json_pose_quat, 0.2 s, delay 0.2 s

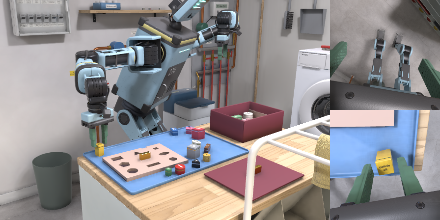R 109 -783 57, 0 0 -100, -36 -93 0, 38. L 342 129 271, 0 0 -100, 0 -100 0, 110. Base. Camera 792 -1782 535, -37 88 -29, 92 39 0
{"right": {"position": [0.109, -0.783, 0.057], "rotation": [0.002, -0.984, 0.181, 0.002], "gripper": 0.038}, "left": {"position": [0.342, 0.129, 0.271], "rotation": [0.000, 1.000, 0.000, 0.000], "gripper": 0.110}, "base": [0.000, 0.000, 0.000]}

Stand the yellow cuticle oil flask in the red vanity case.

{"right": {"position": [0.109, -0.783, 0.043], "rotation": [0.001, -0.984, 0.179, 0.002]}}
